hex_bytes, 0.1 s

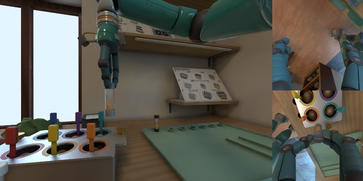R -75 -23 313, 1 100 1, 1 -1 100, 19, tips 0 -18 145, 12 18 146, -12 19 146. L -429 -12 -330, 0 100 0, 70 0 72, 126, tips 0 75 145, 12 -74 147, -12 -74 147. Base. Head -46 0. Camera 230, 0 0 100, 100 0 0

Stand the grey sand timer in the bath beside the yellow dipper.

88D79D7CF8088065C0F75800800800800800800800800800800800800800800800000800800800800800800800800800800800800800800
